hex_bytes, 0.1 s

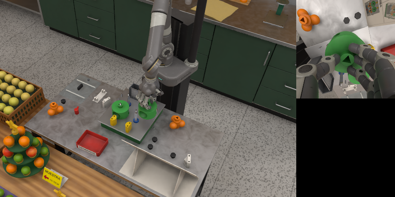R 52 1299 1226, -2 100 -3, -78 -4 -63, 29, tips 0 -24 175, 30 15 176, 0 28 179, -30 15 176. Base. Camera 1572, 3 72 70, 100 -4 0

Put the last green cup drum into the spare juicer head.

7218857C77F18027D8E85800800800800800800800800800800800800800800800
